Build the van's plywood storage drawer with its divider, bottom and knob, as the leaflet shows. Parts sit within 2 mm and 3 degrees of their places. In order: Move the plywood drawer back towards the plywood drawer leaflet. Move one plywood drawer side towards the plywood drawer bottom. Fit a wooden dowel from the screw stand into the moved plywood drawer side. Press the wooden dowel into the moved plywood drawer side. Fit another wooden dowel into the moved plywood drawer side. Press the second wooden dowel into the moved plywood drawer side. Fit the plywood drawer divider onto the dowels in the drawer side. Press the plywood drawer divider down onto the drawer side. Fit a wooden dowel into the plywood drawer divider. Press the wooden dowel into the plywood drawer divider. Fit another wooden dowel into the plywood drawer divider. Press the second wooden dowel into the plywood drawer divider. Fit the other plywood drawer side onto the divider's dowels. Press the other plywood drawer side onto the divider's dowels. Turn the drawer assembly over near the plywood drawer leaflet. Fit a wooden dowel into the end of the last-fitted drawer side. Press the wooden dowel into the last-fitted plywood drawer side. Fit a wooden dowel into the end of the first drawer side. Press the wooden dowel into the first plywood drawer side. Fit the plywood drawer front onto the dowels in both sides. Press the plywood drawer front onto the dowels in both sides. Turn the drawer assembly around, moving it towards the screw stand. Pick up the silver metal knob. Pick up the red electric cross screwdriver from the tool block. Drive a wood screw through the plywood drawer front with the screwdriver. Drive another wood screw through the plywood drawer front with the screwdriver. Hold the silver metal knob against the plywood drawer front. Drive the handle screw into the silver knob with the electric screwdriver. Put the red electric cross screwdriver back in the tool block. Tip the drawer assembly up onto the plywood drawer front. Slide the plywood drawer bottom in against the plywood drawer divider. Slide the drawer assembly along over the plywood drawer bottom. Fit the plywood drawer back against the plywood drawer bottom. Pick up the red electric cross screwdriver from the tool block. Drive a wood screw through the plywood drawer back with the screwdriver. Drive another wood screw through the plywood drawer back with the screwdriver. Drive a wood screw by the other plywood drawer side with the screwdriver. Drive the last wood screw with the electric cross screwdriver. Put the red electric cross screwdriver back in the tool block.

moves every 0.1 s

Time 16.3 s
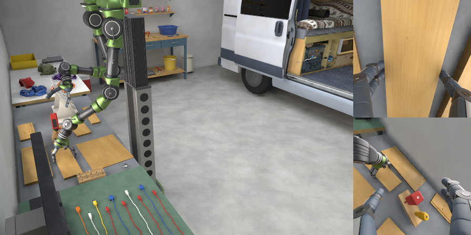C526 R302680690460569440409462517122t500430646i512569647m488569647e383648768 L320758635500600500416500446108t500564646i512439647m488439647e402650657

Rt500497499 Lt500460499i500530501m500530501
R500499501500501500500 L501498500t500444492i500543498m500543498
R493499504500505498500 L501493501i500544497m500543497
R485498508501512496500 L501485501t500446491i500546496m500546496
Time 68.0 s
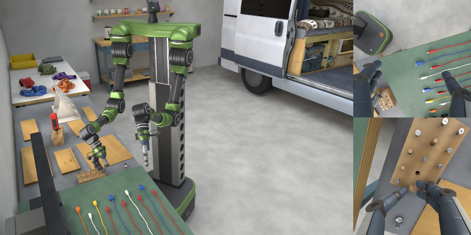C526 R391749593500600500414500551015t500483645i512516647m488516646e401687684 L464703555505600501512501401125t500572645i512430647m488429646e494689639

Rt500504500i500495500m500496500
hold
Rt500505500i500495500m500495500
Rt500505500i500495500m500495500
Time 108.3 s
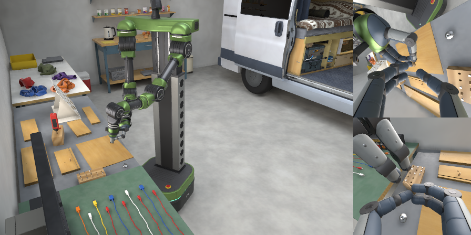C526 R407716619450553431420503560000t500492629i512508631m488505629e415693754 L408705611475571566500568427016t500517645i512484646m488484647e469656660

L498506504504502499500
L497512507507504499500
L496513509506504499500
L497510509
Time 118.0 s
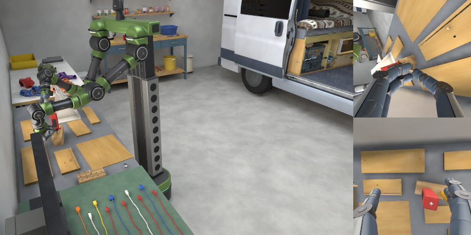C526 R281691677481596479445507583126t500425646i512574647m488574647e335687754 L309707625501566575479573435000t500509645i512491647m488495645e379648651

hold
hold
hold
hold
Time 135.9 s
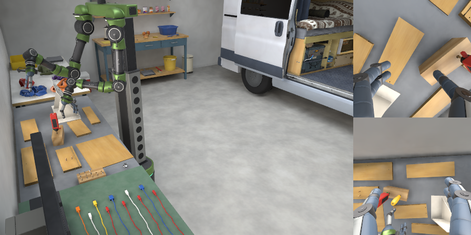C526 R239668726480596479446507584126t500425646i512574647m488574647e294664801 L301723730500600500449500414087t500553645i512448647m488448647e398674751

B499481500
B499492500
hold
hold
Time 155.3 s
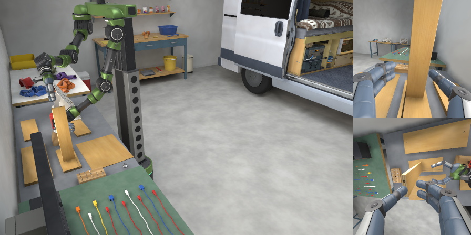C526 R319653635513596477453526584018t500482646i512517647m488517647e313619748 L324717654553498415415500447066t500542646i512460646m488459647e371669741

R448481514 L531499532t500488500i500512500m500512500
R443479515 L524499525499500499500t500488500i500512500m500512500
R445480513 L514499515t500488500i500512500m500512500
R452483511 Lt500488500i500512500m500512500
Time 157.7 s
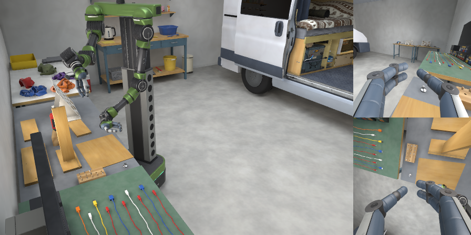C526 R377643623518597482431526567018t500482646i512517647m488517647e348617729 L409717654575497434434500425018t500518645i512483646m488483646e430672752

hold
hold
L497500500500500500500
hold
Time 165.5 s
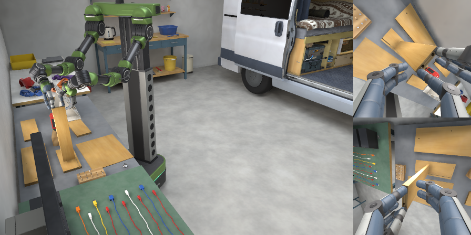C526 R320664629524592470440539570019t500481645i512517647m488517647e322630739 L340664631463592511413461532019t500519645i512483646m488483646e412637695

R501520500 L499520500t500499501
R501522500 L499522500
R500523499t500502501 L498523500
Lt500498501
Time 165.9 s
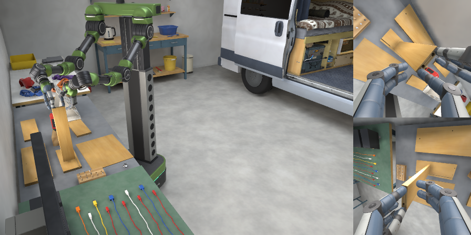C526 R320664629525591468441540570020t500480645i512517647m488517647e322629739 L341664631461592511414460532019t500520645i512483646m488483646e412636695

Rt500503501
R501522499t500504501 Lt500497502
Lt500496502
Rt500504502
hold
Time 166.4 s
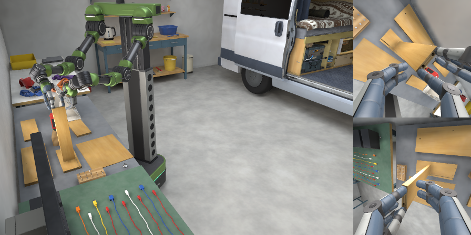C526 R320664629525591468441541569019t500480645i512517647m488517647e322630739 L341664631461591511414459532019t500520645i512483646m488483646e413637695

Rt500505501 Lt500495501
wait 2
R501524498 L497524500t500495501
R500526498t500506500 L497526500
R500527498 L497528499
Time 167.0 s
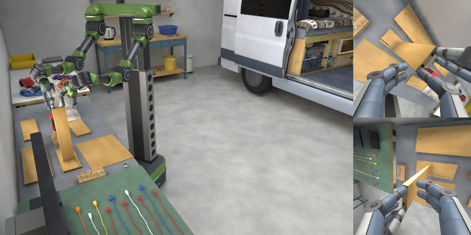C526 R320664629525591468441541569019t500481646i512517647m488517647e322629739 L340664631461591511414459532019t500519646i512483646m488483646e413637694

R499528498 L496529499
R499528497
Rt500506500 Lt500494500
hold
hold
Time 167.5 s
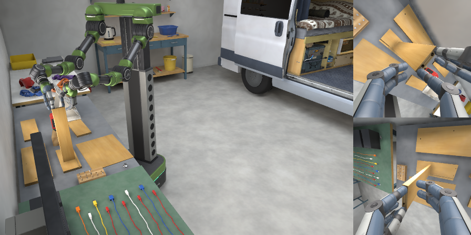C526 R320665629526591467441542569019t500481646i512517647m488517647e321629739 L340664631460591511415459532019t500519646i512483646m488483646e412636694

R500527498
hold
Rt500507500
Lt500494499
hold
R500526498t500507499 L497526499
R500518498 L498517499t500493500
R500508498 L498507499
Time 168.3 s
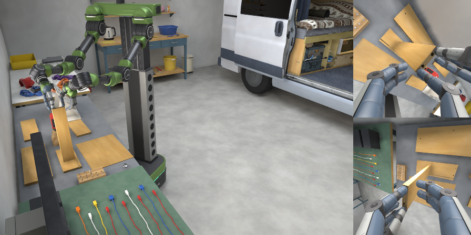C526 R320665629525591468441541569018t500482646i512517647m488517647e321629739 L340665631461591512414459532018t500519645i512483646m488483646e412636694

R499497498 L498496499
R499487499 L498486500
R499479501 L499479501
R502474503t500501499 L500475504t500501500
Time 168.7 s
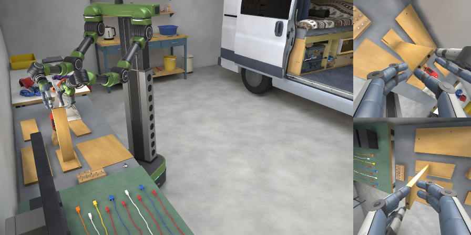C526 R319661627524593471440538571012t500488645i512517647m488517647e322628738 L339661629464593512413462531012t500512645i512483646m488483646e411636694

R503479506t500496500 L502480506t500505500
Rt500495501 L502489505
Rt500496501 Lt500504500
hold
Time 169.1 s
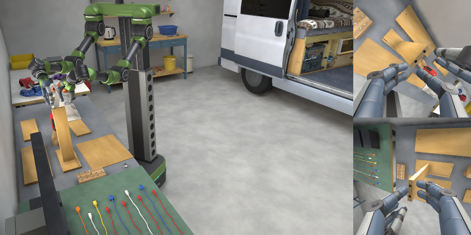C526 R320657629524593471440537571016t500483646i512517647m488517647e322628738 L340656631465593512413463532017t500517645i512483646m488483646e411635694

R499501499
Rt500499500
hold
hold
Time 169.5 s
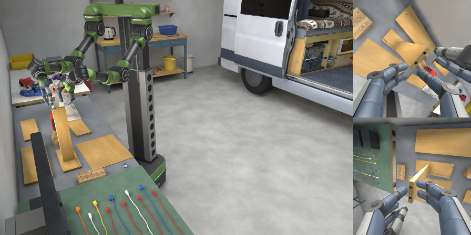C526 R319657628524593472440537571018t500482646i512517647m488517647e322627738 L339657630465593512413463532018t500518645i512483646m488483646e411635694

hold
hold
hold
R500501501 L500501501
R500501502
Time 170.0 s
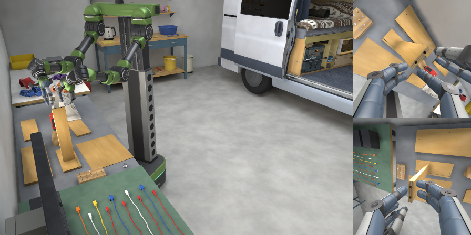C526 R320657628524593472440537571018t500482646i512517647m488517647e322627738 L340657630465593512413463532018t500518645i512483646m488483646e411635694

hold
L501500502
hold
hold
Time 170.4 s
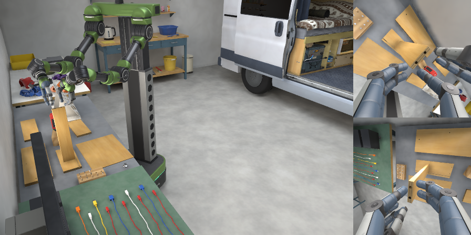C526 R320657628524593472440537571018t500482646i512517647m488517647e322628738 L340657630465593512413463532018t500518645i512483646m488483646e411635694

hold
R500486501 L506503511501497499500t500498499i500501500m500501500
R500473502 L513508522503493497500t500492497i500505498m500505498
R501465502 L523519533504487494500t500497499i500502499m500502499
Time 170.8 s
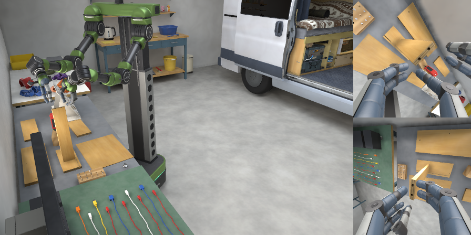C526 R319652628524593471440537571018t500482646i512517647m488517647e322627737 L342659634466593512410464526011t500514644i512486646m488485645e412639696

R501468503 L530531537506482492500t500493497i500506498m500506498
R501477502 L534548529507476490500t500504502i500498502m500498502
L533561515507473488500t500504502
L529568496506473488500i500497501
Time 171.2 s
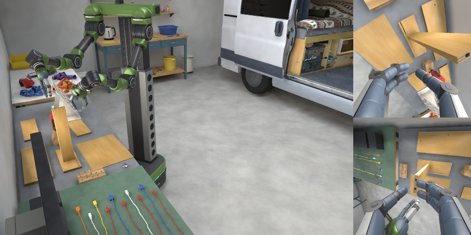C526 R320645628524593471440537571018t500482646i512517647m488517647e321624736 L353673643473596511404473501012t500515645i512486646m488485646e419654710

R500500501 L523569481505476489500
L516563469503480491500i500499500m500499500
L509553464501485493500
L504538468500489495500
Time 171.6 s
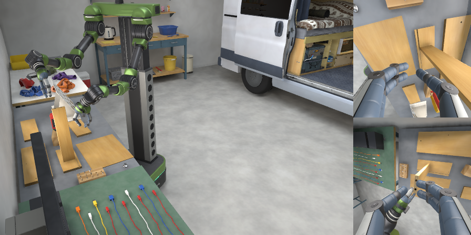C526 R320645628524593472440537571018t500482646i512517647m488517647e321624736 L359698632482598510405486473015t500517645i512484647m488484647e421655711

L502525476500493497500
L501513487
L501505495
L500501499
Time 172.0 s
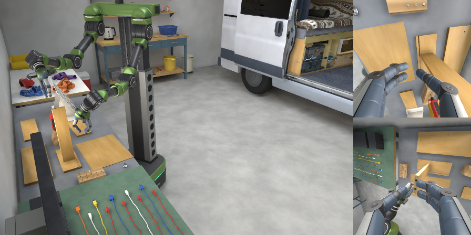C526 R320645628524593472440537571018t500482646i512517647m488517647e321624736 L360703627484598510406487469016t500517645i512484647m488484647e420652707

hold
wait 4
R500498502 L500498502
hold
hold
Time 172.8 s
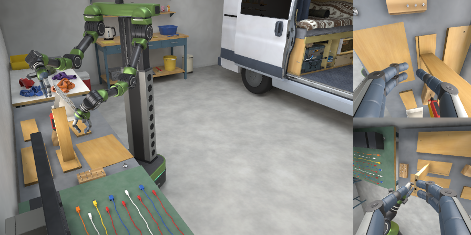C526 R320645628524593472440537571018t500482646i512517647m488517647e321624736 L360703627484598510406487469016t500517645i512484647m488484647e420652707

hold
hold
B501505497
B504514492
B507524487
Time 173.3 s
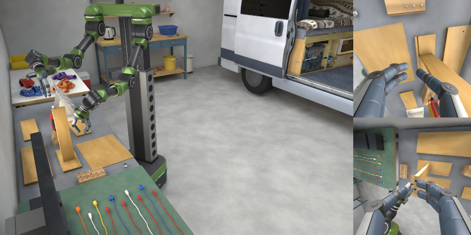C526 R318644628524593471441538572018t500482646i512517647m488517647e323624735 L359703626484598510405487470016t500517645i512484647m488484647e421652705

L503500498 B509533483
B512542478
B514549474
B516554472
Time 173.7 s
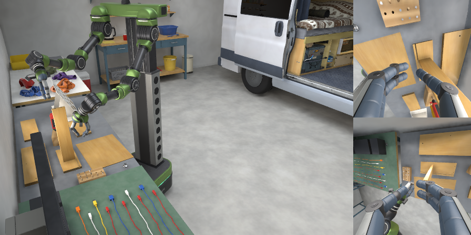C526 R321645619521593470446537576018t500482646i512517647m488517647e331624727 L361703614484598511403487477016t500517645i512484647m488484647e427651691

B517557470
B517559468
B517559467
B517558468
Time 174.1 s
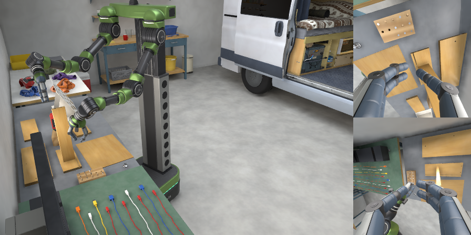C526 R322645609518593468454537581018t500482646i512517647m488517647e342624716 L361703600486598513402487487016t500517645i512484647m488484647e435651670

B517556470
B515552473
B513545476
B511538479
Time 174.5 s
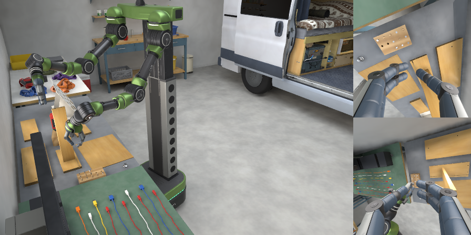C526 R323645599515593467460537584018t500482646i512517647m488517647e352624704 L361703587486598514401487495016t500517645i512484647m488484647e440651651

B509530484
B506521489
B503510494
hold
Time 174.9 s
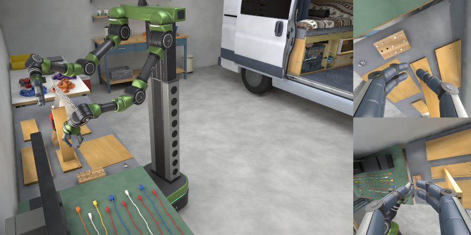C526 R322645596514593466463537585018t500482646i512517647m488517647e355624700 L360703583487598514401487498016t500517645i512484647m488484647e441652643

hold
hold
hold
hold
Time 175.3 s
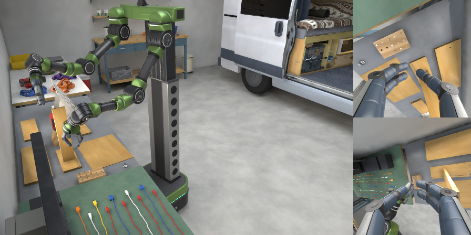C526 R322644597515593466463537585018t500482646i512517647m488517647e355624700 L360703584487598514401487498016t500517645i512484647m488484647e441652643

L508509499499497499500
R501499501 L515519500498493498500
L526534501497487496500
L533544500496482495500
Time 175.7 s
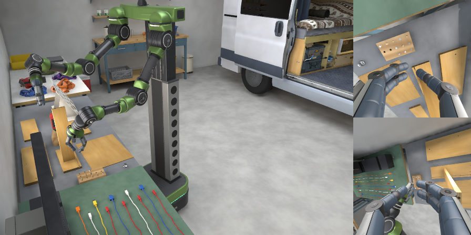C526 R322645597515593466463537585018t500482646i512517647m488517647e355624699 L366711583489599511401490488016t500517645i512484647m488484647e444655646

L540554500496479493500
L543558499495478493500
L542557498495479493500
L538551498495481493500
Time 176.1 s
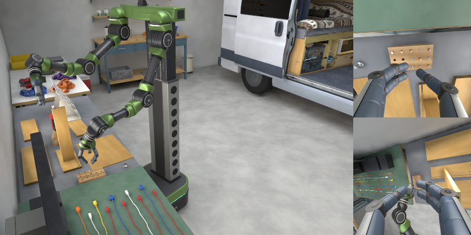C526 R322645597515593466463537585018t500482646i512517647m488517647e355624699 L380731582496600504407497463016t500517645i512484647m488484647e452662654

L529539499496485495500
L520527500497490496500
L511515501498494498500
L505506501
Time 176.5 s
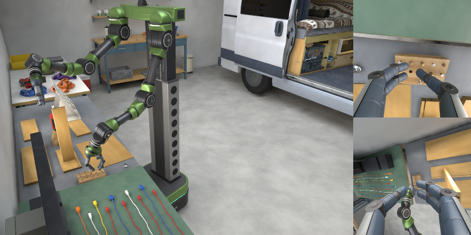C526 R322645597515593466463537585018t500482646i512517647m488517647e355624699 L387741582499600501412500452016t500517645i512484647m488484647e455664657

hold
hold
hold
L500506502
L500513503
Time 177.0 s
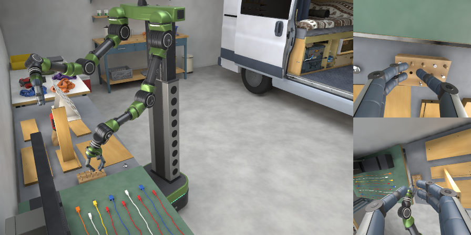C526 R322645597515593466463537585018t500482646i512517647m488517647e355624699 L387742582500600500413500451016t500517645i512484647m488484647e455664657

L500517503
L500515503
L500512502
L500510501
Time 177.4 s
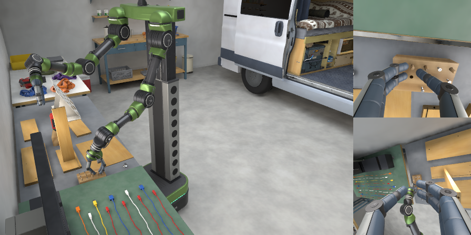C526 R322645597515593466463537585018t500482646i512517647m488517647e355624699 L387748582500600500413500452016t500517645i512484647m488484647e454663656

L500506501
hold
hold
hold
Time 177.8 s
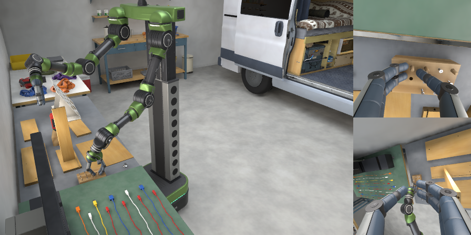C526 R322645597515593466463537585018t500482646i512517647m488517647e355624699 L387749582500600500413500451016t500517645i512484647m488484647e453663655

hold
hold
Lt500495500i500505500m500506500
hold
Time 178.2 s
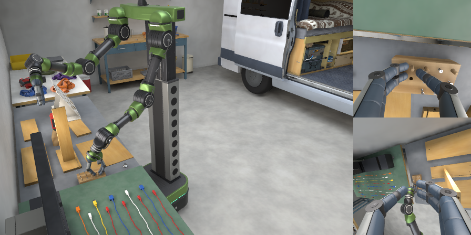C526 R322645597515593466463537585018t500482646i512517647m488517647e355624699 L387749582500600500413500451012t500515645i512486647m488486647e453663655

Lt500495500i500505500
Lt500495500i500505500m500506500
Lt500495500i500505500m500506500
Lt500495500i500505500m500506500
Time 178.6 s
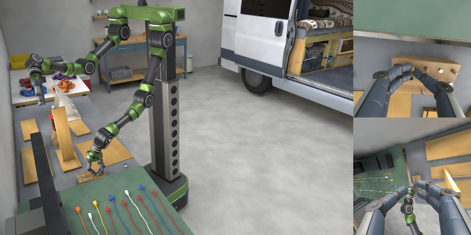C526 R322645597515593466463537585018t500482646i512517647m488517647e355624699 L387749582500600500413500451001t500509646i512490647m488493647e453663655

L501500501t500499499i500502499m500501499
Lt500496498i500505498m500502498
Lt500493496i500507496m500503497
Lt500492496m500504498
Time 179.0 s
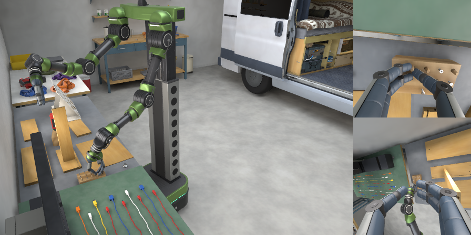C526 R322645597515593466463537585018t500482646i512517647m488517647e355624699 L387749582500600500413500451000t500508645i512491647m488496645e453663655

R499498503 L500498501t500493497i500508497m500504499
R495493507 L500493501
R489485514 L501487501
R481475522 L500483501
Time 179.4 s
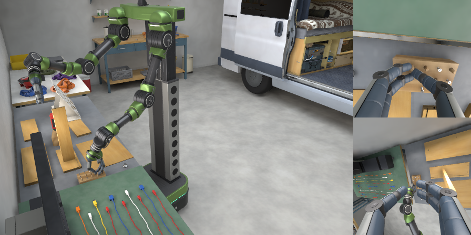C526 R319642599515593466463537585018t500482646i512517647m488517647e354624700 L387747582500600500413500452000t500507644i512491647m488498645e454663656

R474467529 L500479502
R469461535 L498472503500501500500
R466459537 L495462506500503500500
R468461535 L490450510500505500500
